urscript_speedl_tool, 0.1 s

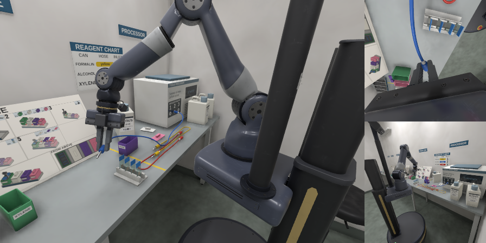R -253 289 488, -10 96 -26, 100 10 -1, 15. Base. Camera 447, 2 35 94, 100 -5 0

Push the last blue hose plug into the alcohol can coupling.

speedl(in_tool([0.141, 0.037, -0.202, 0.08, 0.15, -0.26]), a=5)
rq_move(255)
set_base([0.000, 0.000, 0.00])
